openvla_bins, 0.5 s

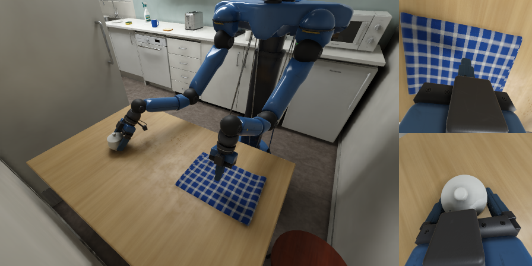R -424 51 940, -55 83 14, -60 -50 62, 89. L 75 175 730, -16 90 40, -84 -34 43, 0. Camera 1402, -1 -77 -64

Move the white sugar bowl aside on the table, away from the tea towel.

128 127 128 128 128 128 255 127 122 135 128 128 128 109
